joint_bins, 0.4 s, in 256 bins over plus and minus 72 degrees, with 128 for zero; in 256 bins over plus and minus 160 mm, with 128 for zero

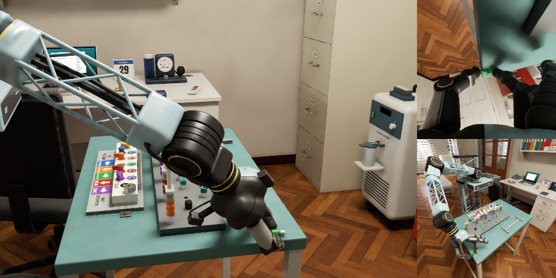R joints 83 72 54 80 -23 33 -121, 704 -576 17, 59 18 -78, 12 94 31, 24, tips 0 -25 176, 30 115 164, 0 22 178, -30 116 164. Torso joints 523. Camera 395 -1228 466, 25 91 -34, 96 -27 -1

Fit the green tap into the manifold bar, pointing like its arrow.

128 129 128 128 128 128 128 45 128 126 128 128 129 127 128 131 128 128 129 127 128
